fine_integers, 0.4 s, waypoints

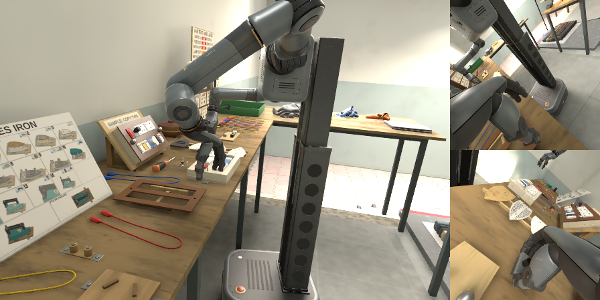R 343 -392 34, -1 0 -100, 18 98 0, 43, tips 17 14 123, 26 73 125, 6 73 125, -13 40 67. L 290 471 158, 0 0 -100, 50 87 0, 72, tips 17 -2 124, 28 -91 125, 6 -91 125, -13 -41 66. Base. Camera 233 1245 463, 2 -95 -30, -100 -4 6
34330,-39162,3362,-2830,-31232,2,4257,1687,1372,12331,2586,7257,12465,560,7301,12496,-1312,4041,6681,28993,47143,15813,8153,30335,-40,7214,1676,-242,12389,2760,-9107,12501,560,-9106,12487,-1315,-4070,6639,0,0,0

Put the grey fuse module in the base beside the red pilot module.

34338,-39179,3829,-2707,-31249,12,2536,1795,3487,12025,2486,6251,12242,560,6296,12152,-1317,4046,6160,28922,47207,15761,8271,30337,-121,7254,1684,-214,12423,2720,-9128,12498,560,-9123,12488,-1335,-4068,6649,6,0,8
